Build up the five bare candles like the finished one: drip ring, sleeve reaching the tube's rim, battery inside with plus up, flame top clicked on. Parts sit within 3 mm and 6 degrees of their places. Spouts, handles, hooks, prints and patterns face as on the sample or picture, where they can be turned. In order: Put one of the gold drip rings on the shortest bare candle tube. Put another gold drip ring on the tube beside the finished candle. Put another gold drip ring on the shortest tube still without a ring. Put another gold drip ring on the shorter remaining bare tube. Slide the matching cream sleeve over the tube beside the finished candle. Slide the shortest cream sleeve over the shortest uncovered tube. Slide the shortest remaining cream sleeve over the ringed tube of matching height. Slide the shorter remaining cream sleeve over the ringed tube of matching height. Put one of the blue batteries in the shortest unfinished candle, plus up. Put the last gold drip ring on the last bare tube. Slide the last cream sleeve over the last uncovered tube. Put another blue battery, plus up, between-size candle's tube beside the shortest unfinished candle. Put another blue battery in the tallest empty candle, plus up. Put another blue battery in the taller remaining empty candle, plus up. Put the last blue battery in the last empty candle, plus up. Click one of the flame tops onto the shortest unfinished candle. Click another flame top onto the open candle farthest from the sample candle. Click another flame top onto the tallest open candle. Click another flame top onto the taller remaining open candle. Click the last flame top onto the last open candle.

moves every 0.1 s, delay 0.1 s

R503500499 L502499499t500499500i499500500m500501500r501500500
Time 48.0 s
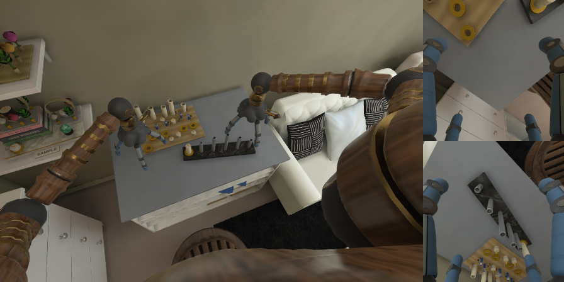C558 R550696395500600502405501469196t500390679i609500679m500609679r391500679e643590346 L420705367500600502595500531195t500610679i610500679m500390679r390500679e383641277 E482559

L502496501t500494500i494500500m500506500r506500500
R501502501500500500500 L501489501499500500500t500488500i488500500m500512500r512500500
L501487502t500489500i488500500m500512500r512500500
R501502501 L500488502499500500500t500491500i489500500m500511500r511500500
L500492501t500494500i489500500m500511500r511500500
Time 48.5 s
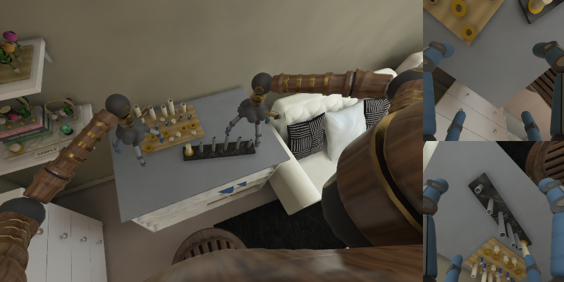C558 R550696395500600502405501469196t500390679i609500679m500609679r391500679e643590346 L420700367500600501595500531175t500598679i597500679m500403679r403500679e383640278 E482559

L501497501t500495500i489500500m500511500r511500500
Lt500495500i489500500m500511500r511500500
Lt500493500i489500500m500511500r511500500
Lt500492500i489500500m500511500r511500500
Lt500491500i489500500m500511500r511500500
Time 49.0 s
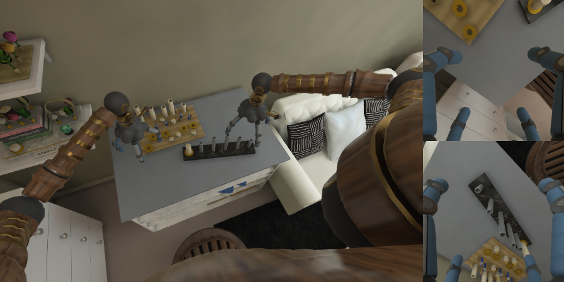C558 R550696395500600502405501469196t500390679i609500679m500609679r391500679e643590346 L419698367500600501595500531146t500587679i579500679m500421679r421500679e382639279 E482559

Lt500491500i488500500m500512500r512500500
R502503502 L503502501t500491500i488500500m500512500r512500500
Lt500491500i488500500m500512500r512500500
R502503501 Lt500491500i488500500m500512500r512500500
Lt500490500i488500500m500512500r512500500
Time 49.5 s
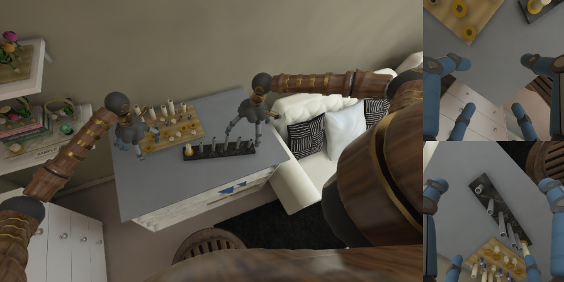C558 R550696395500600502405501469196t500390679i609500679m500609679r391500679e643590346 L420699367500600501595500531115t500572679i562500679m500438679r438500679e383640279 E482559

Lt500488500i488500500m500512500r512500500
Lt500488500i487500500m500513500r513500500
Lt500488500i487500500m500513500r513500500
R501501501 L502500501t500487500i494500500m500506500r506500500
Re476497523 Lt500487500i494500500m500506500r506500500e483500478
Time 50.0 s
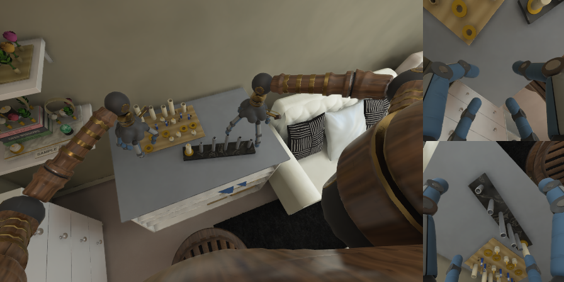C558 R550696395500600502405501469196t500390679i609500679m500609679r391500679e643590346 L420699367500600501595500531082t500556679i546500679m500454679r455500679e383640279 E482559

Lt500487500
Re477499524 Lt500493498i486500496m500514496r514500496e484505478
Re477499524 Lt500498500i499500500m500501500r501500500e484507478
Re478500524 Lt500499500i501500500m500499500r499500500e483508479
R501501501e478500524 Le483508479
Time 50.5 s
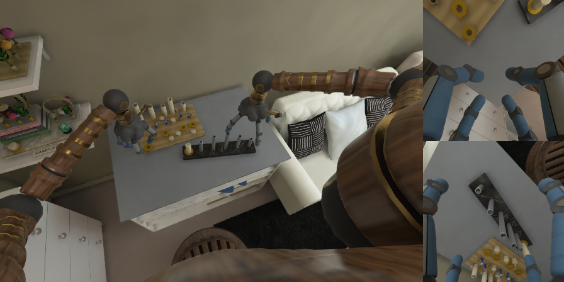C558 R550693395500600502405501469196t500390679i609500679m500609679r391500679e644588346 L420695367500600501595500531061t500543679i537500678m500463678r463500678e381638279 E482559

Re477501524 Lt500498500e483510479
Re477501524 Le483510479
R501501501e478501524 Le483511479
Re478501524 Le483512480
Re477502525 Le482513480
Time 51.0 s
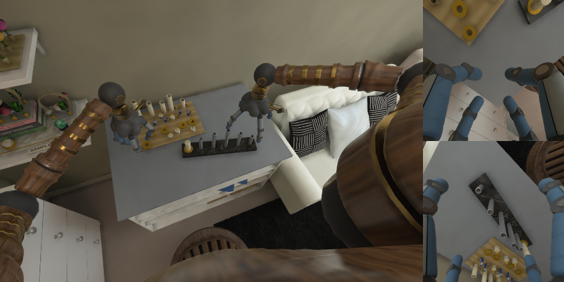C558 R550684395500600502405501469196t500390679i609500679m500609679r391500679e645583345 L419686367500600501595500531062t500541679i541500679m500459679r459500679e379635282 E482559

Re477502525 L501500501e482514480
Re477502525 Le482514481
Re477502525 Le482514481
Re477502525 Le482515480
Re477501525 Le482515480
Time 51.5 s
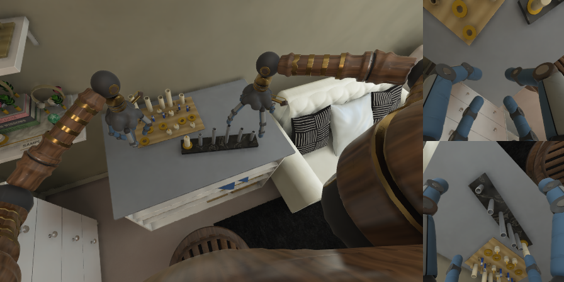C558 R549674395500600502405501469196t500390679i609500679m500609679r391500679e646577345 L419676367500600501595500531062t500541679i541500679m500459679r459500679e377630284 E482559

Re476501525 Le482514481
Re476501525 Le482514481
Re476500525 Le482515480
Re475500525 Le482515480
Re475500526 Le482515480
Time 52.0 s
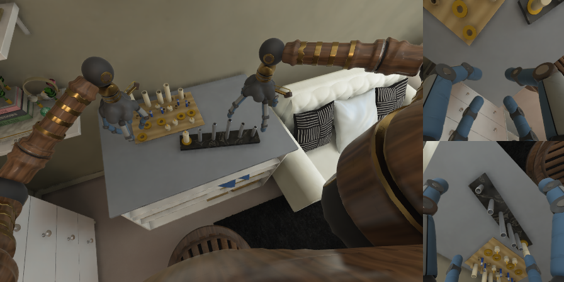C558 R549661395500600502405501469196t500390679i609500679m500609679r391500679e647570344 L419663367500600501595500531062t500541679i541500679m500459679r459500679e375625288 E482559

Re475499525 Le482515480
Re475499525 Le482515480
Re474499525 Le482514480
Re474498525 Le481512480
Re474497525 Le479509480
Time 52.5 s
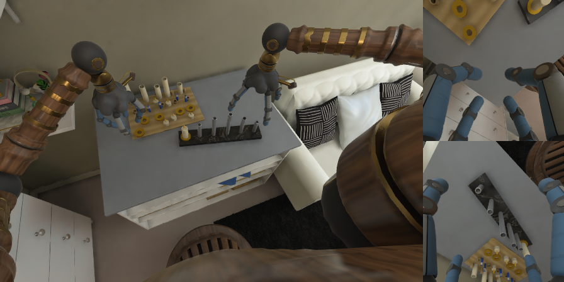C558 R548650395500600502405501469196t500390679i609500679m500609679r391500679e648565343 L418652367500600501595500531062t500541679i541500679m500459679r459500679e373620291 E482559

Re474497525 Le477508479
Re474497525 Le477508479
Re474497525 L502501500e477509478
Re473496525 Le478509478
Re473495525 Le479508477
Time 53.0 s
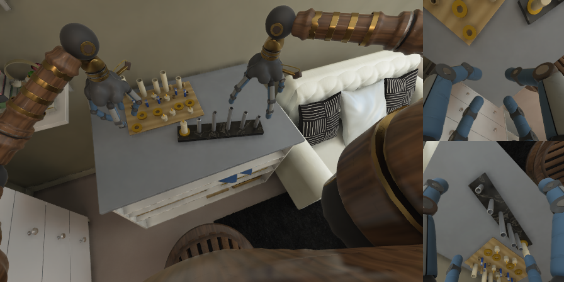C558 R548640395500600502405501469196t500390679i609500679m500609679r391500679e648559342 L418642367500600501595500531062t500541679i541500679m500459679r459500679e370611294 E482559

Re473493525 Le479508476
R501503501e473491525 Le480508475
R501503501e473491525 Le480508474
Re472490526 L502502500
hold
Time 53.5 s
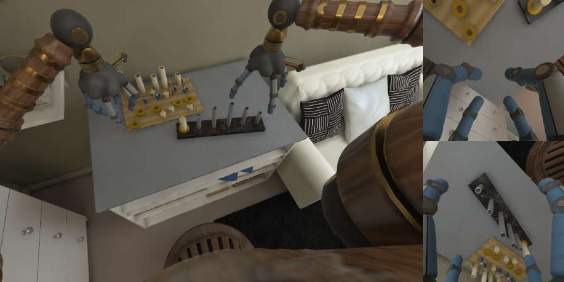C558 R548633395500600502405501469196t500390679i609500679m500609679r391500679e648555342 L418635367500600501595500531062t500541679i541500679m500459679r459500679e368604296 E482559

Re473488525 Le481507473
hold
hold
hold
hold
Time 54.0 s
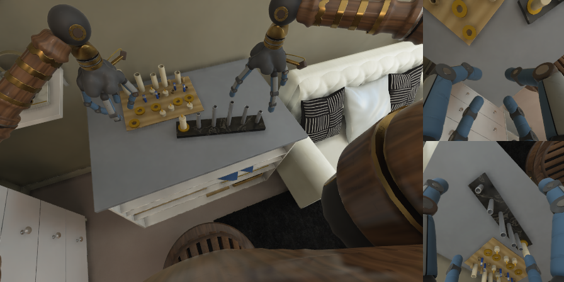C558 R548631395500600502405501469196t500390679i609500679m500609679r391500679e648555342 L418634367500600501595500531062t500541679i541500679m500459679r459500679e367603296 E482559

hold
B500501495
B501503484
L502501501 B501506471
B502509461
B503511451
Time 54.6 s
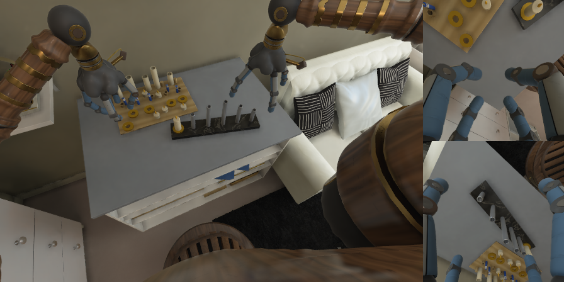C558 R547631395500600502405501469196t500390679i609500679m500609679r391500679e645554345 L417634367500600501595500531062t500541679i541500679m500459679r459500679e366603295 E482559

B503512442
B502514434
B503516429
B503518425
B504518424
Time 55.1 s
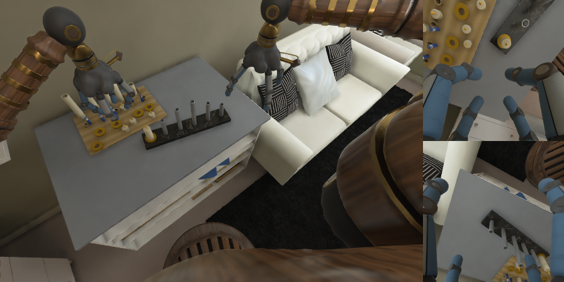C557 R541631398500600502405501469196t500390679i609500679m500609679r391500679e633554354 L411633370500600501595500531062t500541679i541500679m500459679r459500679e357603294 E482559

B504517426
B505515429
B505513434
B505511441
B504509450
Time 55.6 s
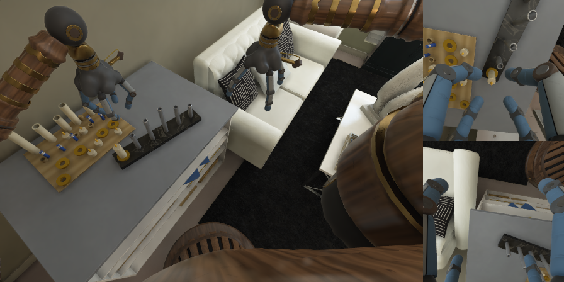C557 R544631397500600502405501469196t500390679i609500679m500609679r391500679e639554350 L414634369500600500595500531062t500541679i541500679m500459679r459500679e362603294 E482559

B503508460
B502506470
B501504481
B501501492
hold
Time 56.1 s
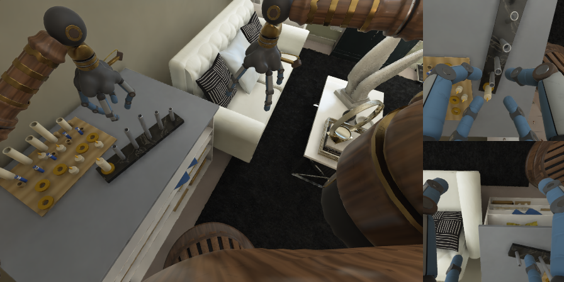C557 R542631397500600502405501469196t500390679i609500679m500609679r391500679e638554349 L412633369500600500595500531062t500541679i541500679m500459679r459500679e360603298 E482559

hold
hold
hold
hold
hold
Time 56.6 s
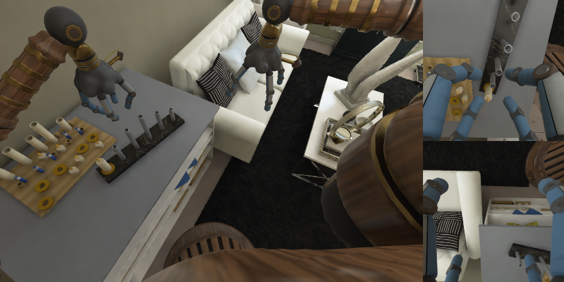C557 R543631397500600502405501469196t500390679i609500679m500609679r391500679e639554348 L413633369500600501595500531062t500541679i541500679m500459679r459500679e361603298 E482559

hold
hold
hold
R501502501 L501501501 B500501500
B500508498
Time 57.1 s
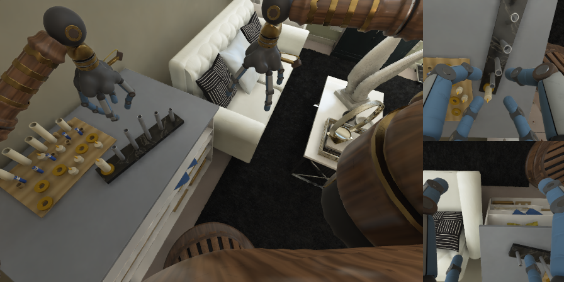C557 R542631397500600502405501469196t500390679i609500679m500609679r391500679e638554348 L412633369500600501595500531062t500541679i541500679m500459679r459500679e360603298 E482559

B498522495
B495536489
L493503500 B494540486
B498529492
B501515498
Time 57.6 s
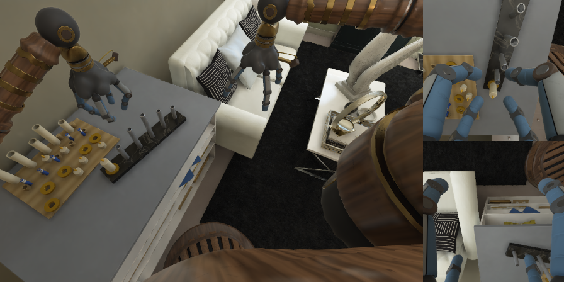C558 R535632392500600501405500469196t500390679i609500679m500609679r391500679e628550343 L405633364499600500595501531062t500541679i541500679m500459679r459500679e349603286 E482559

hold
hold
hold
hold
hold
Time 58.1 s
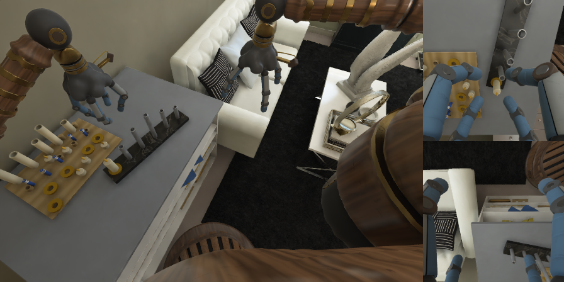C558 R535631390500600502405501469196t500390679i609500679m500609679r391500679e627549343 L404632362500600500595500531062t500541679i541500679m500459679r459500679e348604284 E482559

hold
hold
hold
hold
hold
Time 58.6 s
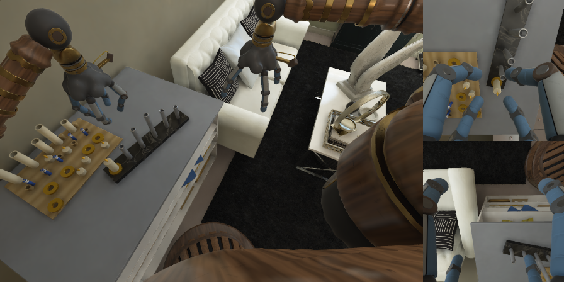C558 R535631390500600502405501469196t500390679i609500679m500609679r391500679e628549343 L405633363500600500595500531062t500541679i541500679m500459679r459500679e349604285 E482559

E510498
E535493
E568486
E597479
E613476
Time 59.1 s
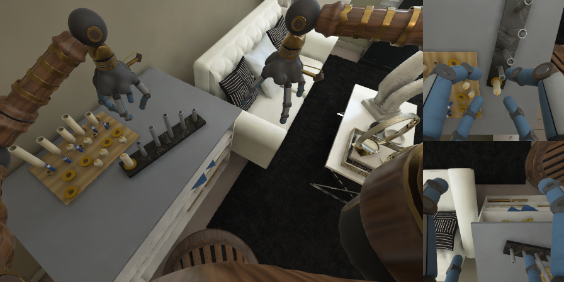C556 R571631376501600502400501493196t500390679i609500679m500609679r391500679e650550307 L438633380500600500600500508062t500541679i541500679m500459679r459500679e365604318 E496556

E611476
E591481
E558488
hold
hold
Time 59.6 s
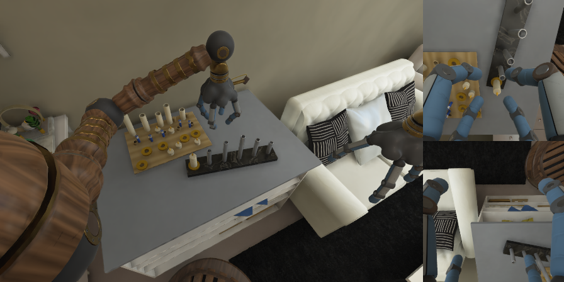C550 R624633330501600501407501536196t500390679i609500679m500609679r391500679e667552234 L506635390500600500594500465062t500541679i541500679m500459679r459500679e413606364 E521550

hold
hold
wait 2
L494506505500503500500e493492501
L490513511500506500500e484485501
L488516514500511500500e481483500
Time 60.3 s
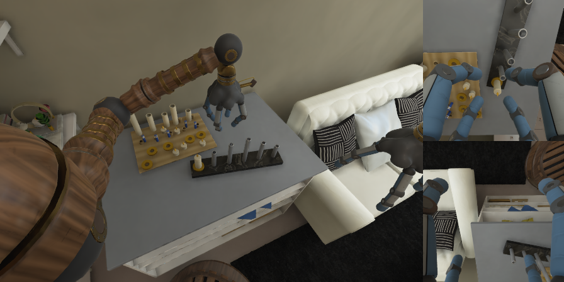C550 R627633327501600501407501538196t500390679i609500679m500609679r391500679e667552231 L508636391500600500592500461062t500541679i541500679m500459679r459500679e414605366 E522550

L487516515500515499500e483481500
L488515514500517499500e483480500
L489514512500517500500e487481501
L490513511500517500500e492489500
L491512511500517499500e494498498
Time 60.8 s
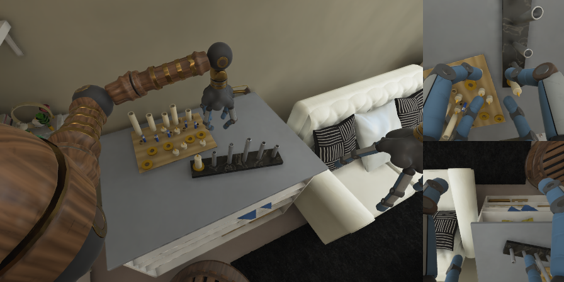C550 R627633327501600501407501538196t500390679i609500679m500609679r391500679e667552230 L503645399500600500577500437062t500541679i541500679m500459679r459500679e405594366 E522550

L492511510501516499500e496501498
L491511509501516500500
L491511509500517500500
L492511509500517500500
L492511510500517500500
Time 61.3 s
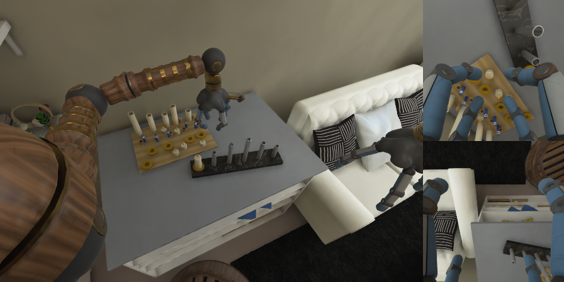C550 R627633327501600501407501538196t500390679i609500679m500609679r391500679e667552230 L498652405500600500553500415062t500541679i541500679m500459679r459500679e402594365 E522550

L492511510500517500500
L492510509501517500500e499498500
L492510509501517500500e499498500
L492511509500516500500
L492512509500516500500
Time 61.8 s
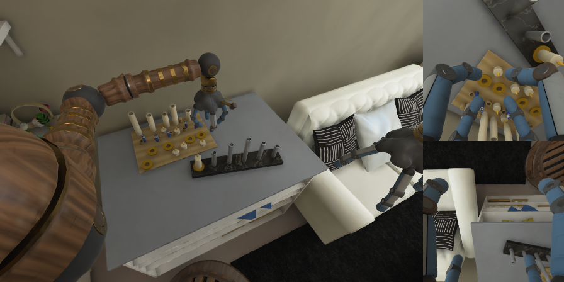C550 R627633327501600501407501538196t500390679i609500679m500609679r391500679e667552230 L494660411500600500518500402062t500541679i541500679m500459679r459500679e400594364 E522550

L491512510500517500500
L491512511500517500500e500500500
L491513511501517499500e499499500
R499499499 L491514511501516499500e501503500
L489516512500516500500e504511499
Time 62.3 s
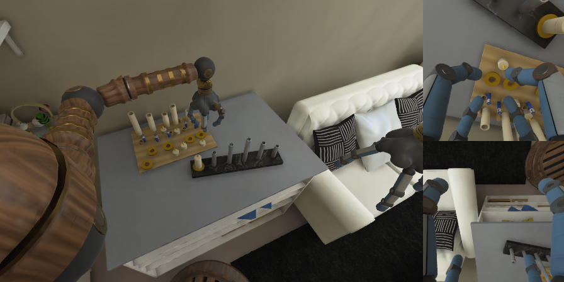C550 R627633327501600501407501538196t500390679i609500679m500609679r391500679e667552230 L490666417500600500488500401062t500541679i541500679m500459679r459500679e399594364 E522550

L489518514500516500500e505511499
L489522515501514500500
L489524514501510500500
L492520509500505500500
L495513504
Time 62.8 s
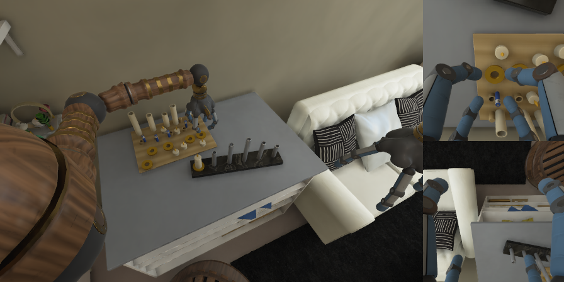C550 R627633327501600501407501538196t500390679i609500679m500609679r391500679e667552230 L483679426500600499461499408062t500541679i541500679m500459679r459500679e401600362 E522550

L498506501
L499501499
L499499499501500500500
hold
hold
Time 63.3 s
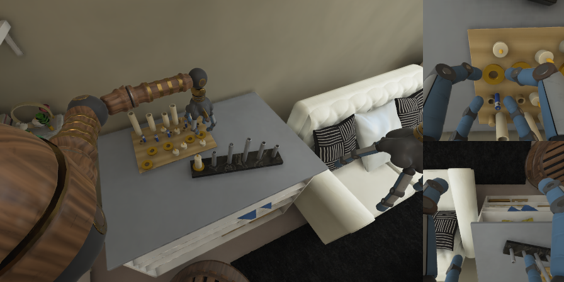C550 R627633327501600501407501538196t500390679i609500679m500609679r391500679e667552230 L483682427500600500461500408062t500541679i541500679m500459679r459500679e400601362 E522550

hold
L500500499
hold
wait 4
L498498499
L497498498
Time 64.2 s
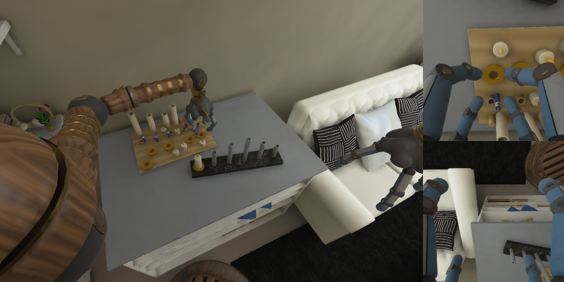C550 R627633327501600501407501538196t500390679i609500679m500609679r391500679e667552230 L483682426500600500461500408062t500541679i541500679m500459679r459500679e401601362 E522550

hold
L499499499
hold
hold
L500509500
L500520502
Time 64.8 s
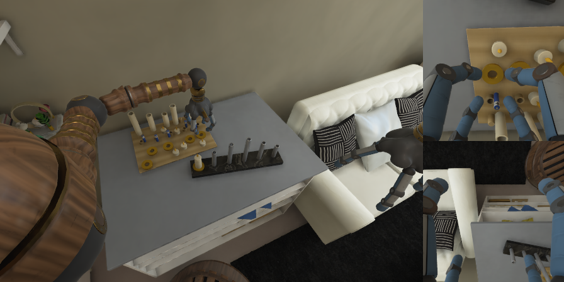C550 R627633327501600501407501538196t500390679i609500679m500609679r391500679e667552230 L482683427500600500461500408062t500541679i541500679m500459679r459500679e400602362 E522550

L500527501e510511500
L499527500t500497500i498500500m500502500r502500500e509510500
L499520499t500495500i495500500m500505500r505500500
L500512499t500495500
L499505499t500495500i495500500m500505500r505500500
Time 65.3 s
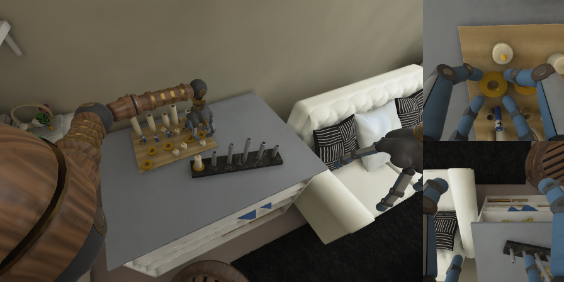C550 R627633327501600501407501538196t500390679i609500679m500609679r391500679e667552230 L482695427500600500461500408056t500538679i538500679m500462679r462500679e403607361 E522550

L499501499t500495500i495500500m500505500r505500500
Lt500495500i495500500m500505500r505500500
Lt500500499i499500500m500501500r505500500
Lt500496498i494500497m500507497r506500497
Lt500487494i482500492m500518492r517500492
L499499499t500480490i471500485m500528485r527500485
L499498499t500479490i470500484m500530484r529500484
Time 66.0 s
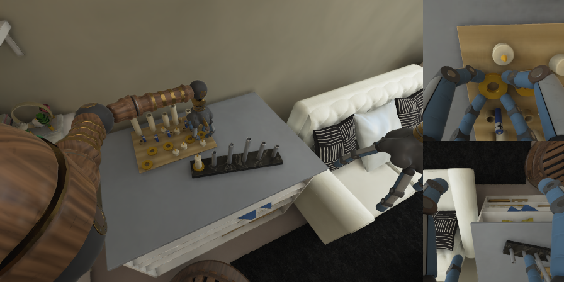C550 R627633327501600501407501538196t500390679i609500679m500609679r391500679e667552230 L482696427500600500461500408046t500532678i533500678m500467678r468500678e403607361 E522550

Lt500484492i476500488m500524488r523500488
Lt500487493i477500487m500522488r523499487
Lt500486493i476500487r524500487
Li475500486m500523487
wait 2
L500499499
L500497499
L499496499
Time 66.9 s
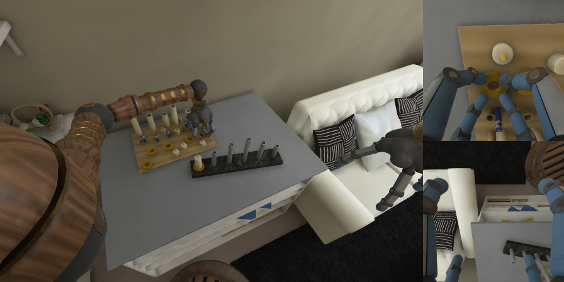C550 R627633327501600501407501538196t500390679i609500679m500609679r391500679e667552231 L482695427500600500461500408035t500527676i529500677m500473676r471500677e403607361 E522550

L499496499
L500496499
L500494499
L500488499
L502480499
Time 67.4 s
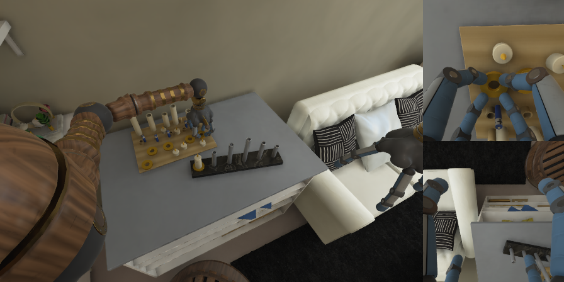C550 R627633327501600501407501538196t500390679i609500679m500609679r391500679e667552230 L482694427500600500461500408035t500527676i529501677m500473676r471501677e403606361 E522550

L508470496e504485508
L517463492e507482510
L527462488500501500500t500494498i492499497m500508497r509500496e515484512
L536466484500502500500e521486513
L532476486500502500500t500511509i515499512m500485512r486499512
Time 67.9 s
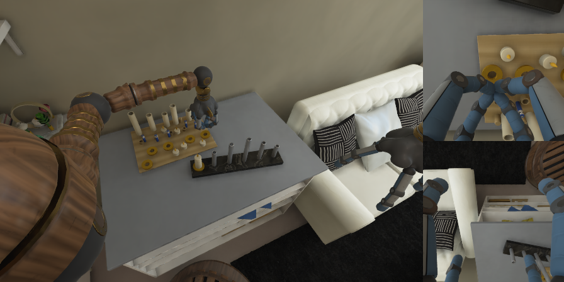C550 R627633327501600501407501538196t500390679i609500679m500609679r391500679e667552230 L492675423500600500460500408005t500514671i510501668m500490668r490501668e406597366 E522550

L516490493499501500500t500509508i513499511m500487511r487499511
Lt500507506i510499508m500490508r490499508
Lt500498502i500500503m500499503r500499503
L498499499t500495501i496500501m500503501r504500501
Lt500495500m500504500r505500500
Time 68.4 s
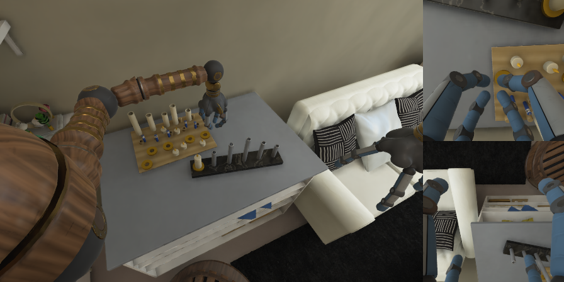C550 R627633327501600501407501538196t500390679i609500679m500609679r391500679e667552230 L498671421500600500458500409023t500521679i521500679m500478679r479500679e409596367 E522550

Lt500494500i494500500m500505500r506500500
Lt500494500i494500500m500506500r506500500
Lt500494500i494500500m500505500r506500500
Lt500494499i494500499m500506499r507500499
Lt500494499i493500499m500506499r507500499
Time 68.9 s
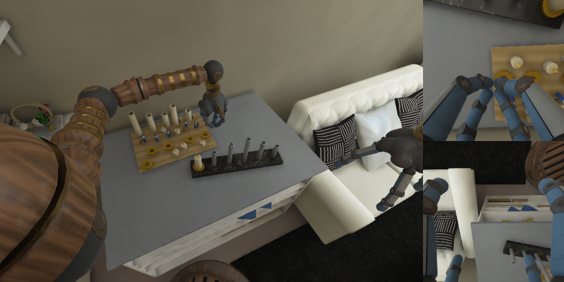C550 R627633327501600501407501538196t500390679i609500679m500609679r391500679e667552230 L498671421500600500458500409009t500513679i514500680m500485679r486500680e408596367 E522550

L499500499500501500500t500503499i501500499m500499500r498500499
L495503501500505500500t500509499i508500499m500493500r492500499
L491507503500510500500t500515500i513500499m500487500r486500499
L490508504501514500500t500517500i518500500m500483500r482500500
L491507503501516500500t500517500i519500500m500481500r481500500
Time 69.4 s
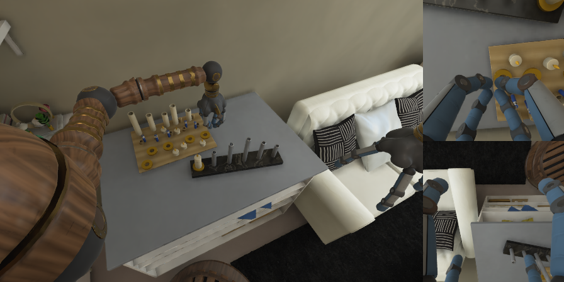C550 R626633327501600501407501538196t500390679i609500679m500609679r391500679e667552230 L497672422500600499451499413018t500519679i518500678m500482679r482500679e408596367 E522550

L492506503500516500500t500516500i518500500m500482500r482500500
L492506503500516500500t500511500e499498500
L492506502500517500500e500497501
L491506502500517500500e499499500
L491506503500516500500e500500500
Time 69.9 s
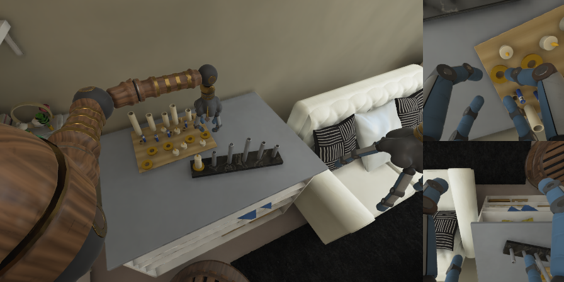C550 R627633327501600501407501538196t500390679i609500679m500609679r391500679e667552230 L492677424500600500426500433062t500541679i540500679m500460679r460500679e405596366 E522550

L491507503500515500500e500500500
L491507503500512500500
L492506503500509499500
L495503501
hold
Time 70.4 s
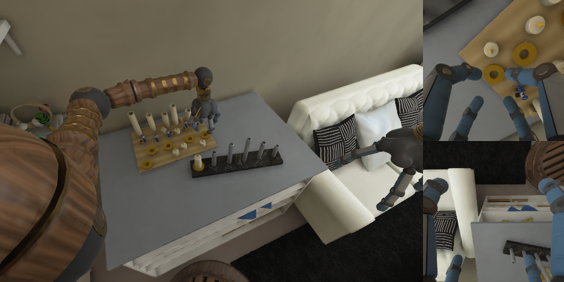C550 R627633327501600501407501538196t500390679i609500679m500609679r391500679e667552230 L488681426500600500411500454063t500541679i541500679m500459679r459500679e403596365 E522550

hold
hold
L500510501
L501521502
L501527502
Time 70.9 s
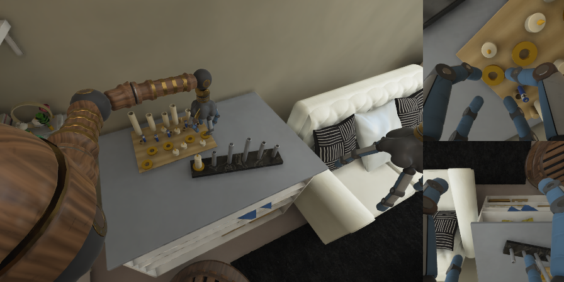C550 R627633327501600501407501538196t500390679i609500679m500609679r391500679e667552230 L488684426500600500411500455063t500541679i541500679m500459679r459500679e404597365 E522550

L501528501t500497500i498500500m500503500r503500500
L500521499t500495500i495500500m500505500r505500500e508509500
L499512498t500495500m500505500r505500500
L499505499t500495500i495500500m500505500r505500500
Lt500495500i495500500m500506500r505500500
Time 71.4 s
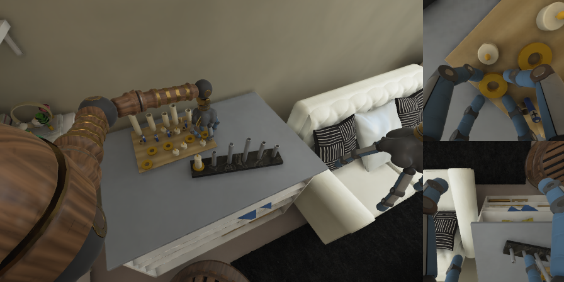C550 R627633327501600501407501538196t500390679i609500679m500609679r391500679e667552230 L488696427500600500411500455053t500536679i536500679m500464679r464500679e407604364 E522550

Lt500495500i495500500r505500500
Lt500499499i499500499m500502499r501500499
Lt500491496i488500495m500513494r512500495
L500499499t500484492i477500489m500524488r523500489
L499498499t500478489i470500484m500531483r530500484
Lt500480490i473500486m500528485r527500485
